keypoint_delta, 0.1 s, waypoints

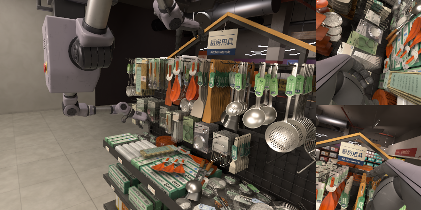R 129 -97 929, 19 78 60, 79 -48 37, 96, tips 15 -12 123, 26 105 124, 5 106 125, -16 106 122, -40 102 103. L -66 452 1350, 32 84 44, -95 26 19, 34, tips 15 -22 124, 23 -71 125, 5 -71 125, -13 -72 122, -33 -72 109. Base. Camera 709, 1 21 98, 100 -5 0

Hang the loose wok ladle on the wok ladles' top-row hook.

R500500501499500498499501499t500500500i500500500r500500500 L498499501501500499501500500t500500500i500501500m500500500r500501500l500500500 B500413459
